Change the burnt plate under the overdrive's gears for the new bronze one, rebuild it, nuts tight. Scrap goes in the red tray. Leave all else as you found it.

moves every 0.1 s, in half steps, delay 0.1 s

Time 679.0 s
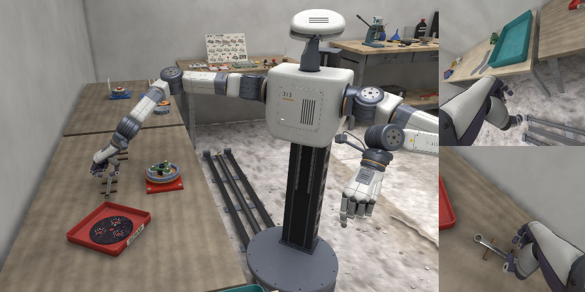C526 R389666520498600501402498478013t517527606i517567608m507544574r490540566l479539559e448592598 L583637422500600500565500576032t515486624i515421626m506457574r491460566l479461560e680605454

hold
hold
hold
Rt499495500i499505500
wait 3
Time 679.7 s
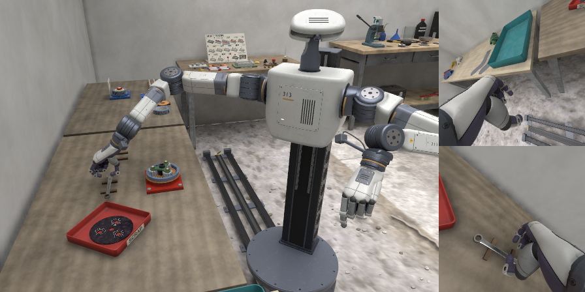C526 R389666520498600501402498479019t517524606i517570608m507544574r490540566l479539559e448592598 L583637422500600500565500576032t515486624i515421626m506457574r491460566l479461560e680605454

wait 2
R500498500
R500488500
R500474500
R500452500
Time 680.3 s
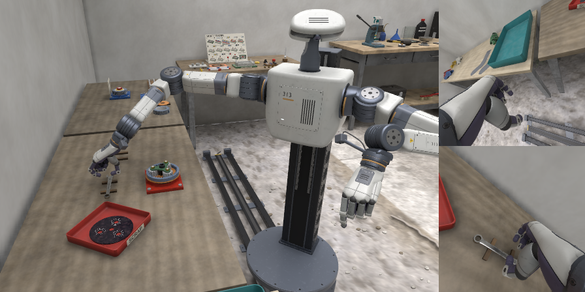C526 R389664520498600501402498478020t516522606i517572608m507544574r490540566l479539559e448592598 L583637422500600500565500576032t515486624i515421626m506457574r491460566l479461560e680605454

R500438500
R500442500
R500460500
R500480500
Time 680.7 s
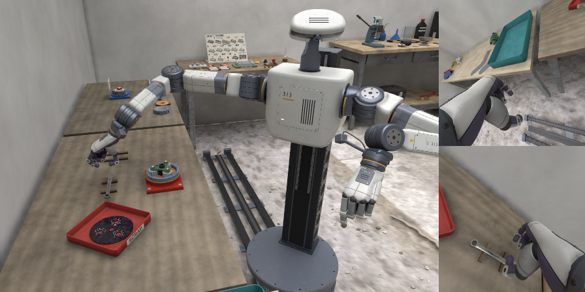C526 R389654520498600500402498478020t516522606i517572608m507544574r490540566l479539559e448590600 L583637422500600500565500576032t515486624i515421626m506457574r491460566l479461560e680605454

hold
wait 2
Rt500499501i500501502m500500501
Rt501494509i500508510m499501512
Rt503483516i502521516m498509532
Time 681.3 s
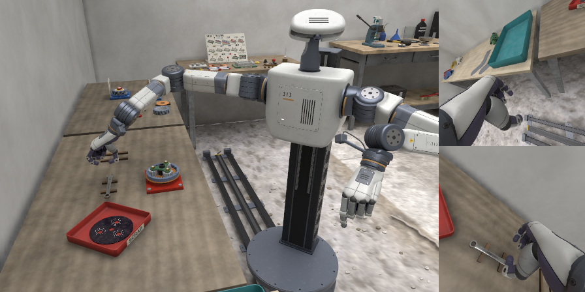C526 R389652520498600501402498478021t516522607i516573609m507544575r490540566l479539559e449590601 L583637422500600500565500576032t515486624i515421626m506457574r491460566l479461560e680605454

Rt500473515i503528513m499538546
Rt500473508i505523505m501559537
Rt498483501i506511500m502545517
Rt498494500i504504500m501525502
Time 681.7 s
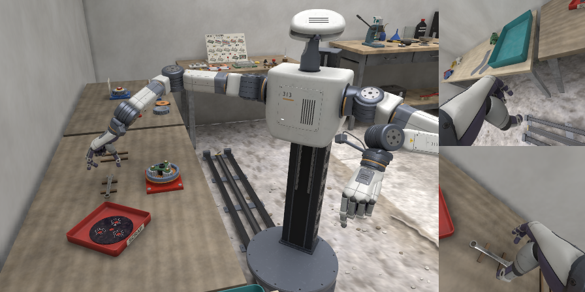C526 R389652520498600501402498478089t517492624i520604624m506589625r490540566l479539559e449590601 L583637422500600500565500576032t515486624i515421626m506457574r491460566l479461560e680605454

Rt498497499m500511499
Rm500507500
hold
hold
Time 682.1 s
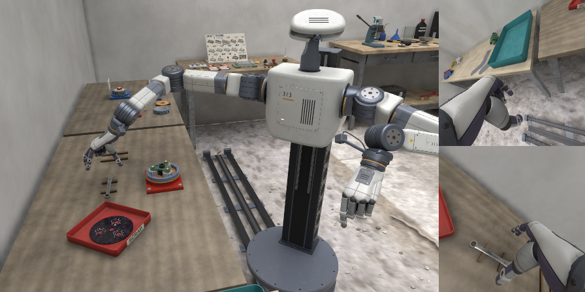C526 R389652520498600501402498478096t515487623i523606624m506606625r490540566l479539559e449590601 L583637422500600500565500576032t515486624i515421626m506457574r491460566l479461560e680605454

R500502500t500509502i500492501m500494500
R500504500t500516502i500485501m500488500
R500506500i500486500m500488500
R500508500i500488500m500488500
R500510500500500498500i500488500m500488500
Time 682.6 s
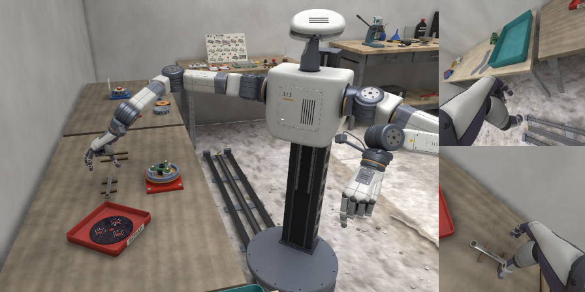C526 R389653520498600501402498478079t515500625i523592625m506596625r490540566l479539559e449590601 L583637422500600500565500576032t515486624i515421626m506457574r491460566l479461560e680605454

R500514500i500487500m500488500
R502516500t500501498i500488500m500488500
R502520500t500507499i500488500m500488500
R502522498t500510499i500495500m500488500
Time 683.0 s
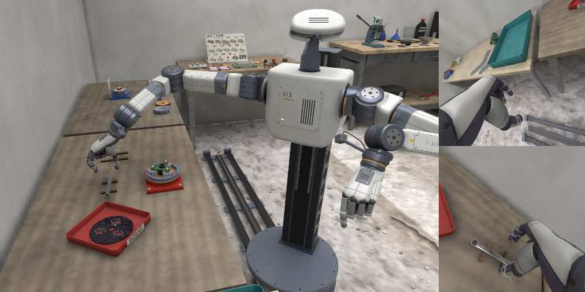C526 R389655520499600501402499479059t515504625i523577625m506581625r490540566l479539559e448591600 L583637422500600500565500576032t515486624i515421626m506457574r491460566l479461560e680605454

R502524498t500511500i500495500m500495500
R502526500t500512500i500497500m500495500
R502526500t500512500m500497500
R502524500498500498500t500501500m500498500
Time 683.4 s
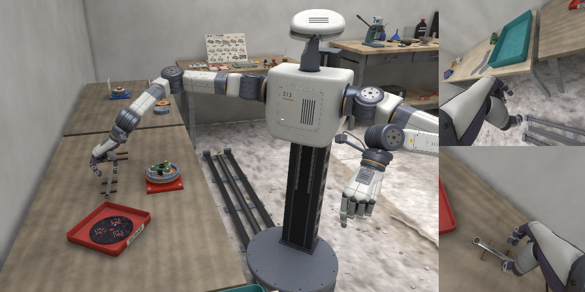C526 R390660520499600501402499479038t515517624i523569625m506571625r490540566l479539559e448591599 L583637422500600500565500576032t515486624i515421626m506457574r491460566l479461560e680605454

R502520500t500504499i500496499m500495499r500500498l500500499
R502518502t500501500i501500500m500499500r499500500l500500501
R500514500t500506499i500498499m500498499r500500499l500500499
R500512500t500503500i500502500m500501500r500500501l500500501
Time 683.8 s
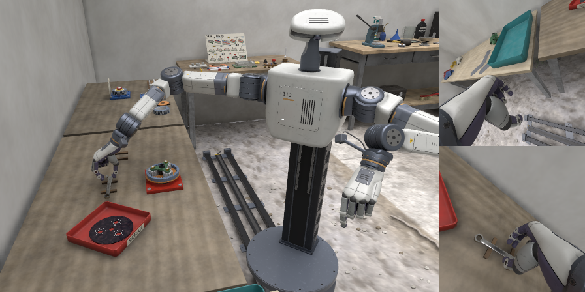C526 R390664520500600500402500479028t515523624i523566625m506566625r490540565l479539559e448592599 L583637422500600500565500576032t515486624i515421626m506457574r491460566l479461560e680605454

R500510500i500499500m500499500
R500508500i500502501m500501501e501494494
R500506500t500502500i500499500m500499500l500500499
Rt500500501i500501500m500501500l500499500
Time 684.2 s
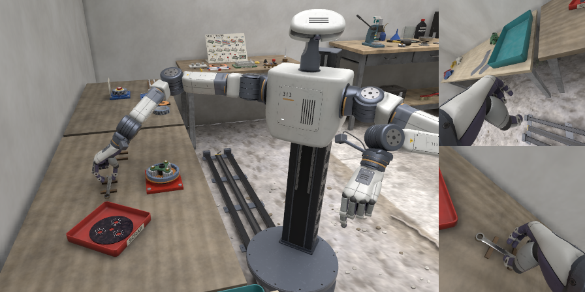C526 R390666521500600500402500478025t515526624i524566625m506566625r490540566l479539560e448592598 L583637422500600500565500576032t515486624i515421626m506457574r491460566l479461560e680605454

Rl500499500
Rl500500501
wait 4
R500512498e500512498 Le496508497
R499524496
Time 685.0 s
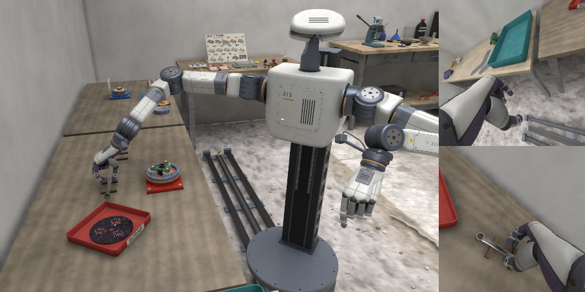C526 R390667520500600500402500479026t515526625i524567625m506567625r490540566l478539560e448592598 L583637422500600500565500576032t515486624i515421626m506457574r491460566l479461560e680605454

R499534496
R498532498
R502528500
R502518500
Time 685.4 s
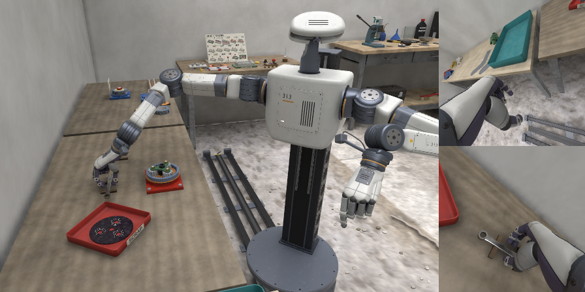C526 R390672520500600500402500478026t515526625i524567625m506567625r490540566l478539560e447594596 L583637422500600500565500576032t515486624i515421626m506457574r491460566l479461560e680606454

R500510500
hold
Rt500500499
hold
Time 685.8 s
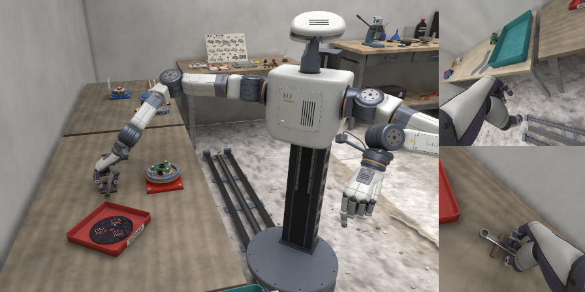C526 R390674520500600500402500479026t515526625i524567625m506567625r490540566l478539560e447595595 L583637422500600500565500576032t515486624i515421626m506457574r491460566l479461560e680606454

hold
Rt500501500
Rt500503500m500499500l500500499
R500502500t501507499i500498500m500497499r500500497l501500497
R500498500
R498496500t501506499i500497500r500500497l501501497
